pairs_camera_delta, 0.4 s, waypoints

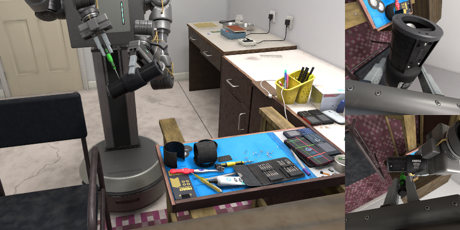R -235 -227 1099, 42 91 6, 91 -42 0, 16. L -126 -136 1100, -9 92 -37, -39 -38 -84, 69. Camera 611, -3 -89 -46

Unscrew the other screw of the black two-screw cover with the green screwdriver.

R: position x=-1 y=+2 z=+0 rotation rx=-23.1 ry=-49.8 rz=-0.9 grip=-16 | L: position x=-1 y=-3 z=+0 rotation rx=-0.2 ry=+0.0 rz=+0.7 grip=-19
